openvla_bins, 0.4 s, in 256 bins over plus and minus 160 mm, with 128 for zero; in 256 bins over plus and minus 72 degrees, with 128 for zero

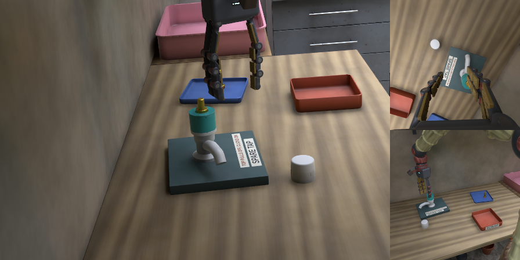R 74 -86 1154, 9 92 38, -92 22 -32, 67. Camera 559, -9 -92 -39

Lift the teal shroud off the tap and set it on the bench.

86 125 149 131 151 138 129
